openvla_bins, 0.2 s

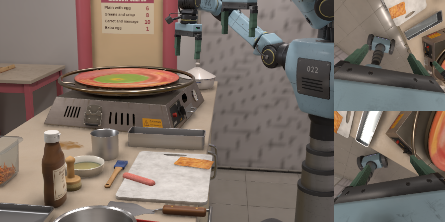R 80 -224 1795, -4 97 24, -60 -21 77, 110. L 229 -256 1466, -1 97 26, -60 -21 77, 110. Camera 570, 1 -97 -26

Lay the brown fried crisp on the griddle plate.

127 144 134 114 123 145 255 128 128 128 128 128 128 255
